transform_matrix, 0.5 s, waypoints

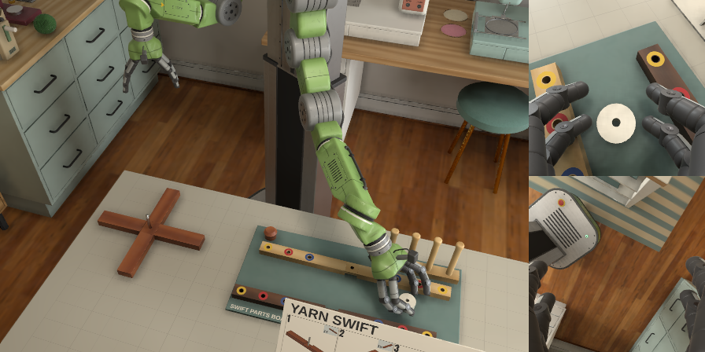R 336 -188 1065, 5 4 -100, 84 -54 2, 126, tips 18 -74 147, 18 74 147, -18 74 147, -18 -74 147. L 263 737 893, -8 69 -72, 99 11 0, 54, tips 19 35 147, 18 -35 147, -18 -33 146, -18 35 146. Base. Camera 968 1012 1991, -47 -52 -71, -74 68 -1
right matrix: 0.538 0.841 0.045 0.336 0.841 -0.540 0.037 -0.188 0.055 0.018 -0.998 1.065; gripper: 0.126; thumb: 0.018 -0.074 0.147; index: 0.018 0.074 0.147; middle: -0.018 0.074 0.147; ring: -0.018 -0.074 0.147
left matrix: -0.074 0.994 -0.078 0.263 0.718 0.107 0.688 0.737 0.692 -0.005 -0.722 0.893; gripper: 0.054; thumb: 0.019 0.035 0.147; index: 0.018 -0.035 0.147; middle: -0.018 -0.033 0.146; ring: -0.018 0.035 0.146
base: 0.000 0.000 0.000

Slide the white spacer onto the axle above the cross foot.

right matrix: 0.539 0.841 0.044 0.336 0.841 -0.540 0.036 -0.188 0.054 0.018 -0.998 1.065
left matrix: -0.071 0.995 -0.069 0.263 0.721 0.099 0.685 0.736 0.689 -0.001 -0.725 0.892; gripper: 0.053; thumb: 0.019 0.034 0.147; middle: -0.018 -0.023 0.148; ring: -0.018 0.021 0.146
